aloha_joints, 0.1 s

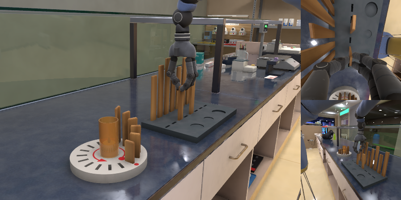R joints 123 35 -119 122 -68 20 1, 631 -145 170, -5 1 -100, -99 11 5, 3, tips 0 -14 176, 15 12 177, -15 11 178. Torso joints 615. Base. Camera 222 863 423, 46 -84 -28, -87 -49 2
[2.142, 0.603, -2.076, 2.129, -1.185, 0.352, 0.012, 0.02, 0.000, -0.014, 0.176, 0.015, 0.012, 0.177, -0.015, 0.011, 0.178, 0.615, 0.000, 0.000, 0.000]

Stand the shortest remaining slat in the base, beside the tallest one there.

[2.175, 0.603, -2.069, 2.126, -1.192, 0.390, 0.023, 0.00, 0.000, -0.004, 0.172, 0.015, 0.006, 0.175, -0.015, 0.002, 0.175, 0.615, 0.000, 0.000, 0.000]
